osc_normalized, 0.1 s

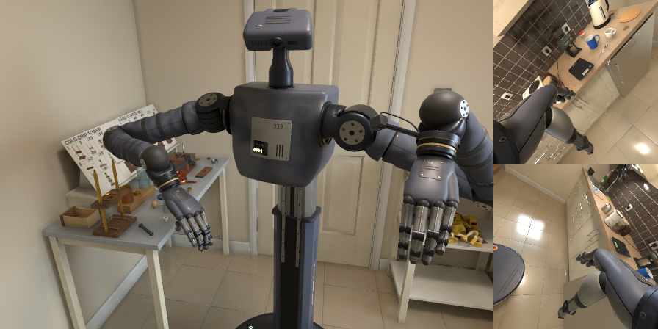R 359 -110 1047, 0 0 -100, 18 98 0, 96, tips 15 -12 123, 21 106 124, 4 106 125, -13 107 122, -28 104 102. L 383 396 1210, 0 0 -100, -100 0 0, 96, tips 15 12 123, 21 -106 124, 4 -106 125, -13 -107 122, -28 -104 102. Base. Camera 952 401 1541, -81 -46 -36, -49 87 -3

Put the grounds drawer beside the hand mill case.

[0.000, -0.002, -0.001, -0.003, 0.000, -0.014, -1.00, 0.000, 0.000, 0.000, 0.000, 0.000, 0.000, 0.000, 0.000, 0.000, 0.000, 0.000, 0.000, 0.000, 0.000, 0.000, 0.000, 0.000, 0.000, 0.000, 0.000, 0.000, -1.00, 0.000, 0.000, 0.000, 0.000, 0.000, 0.000, 0.000, 0.000, 0.000, 0.000, 0.000, 0.000, 0.000, 0.000, 0.000, 0.175, -0.005, -0.099]
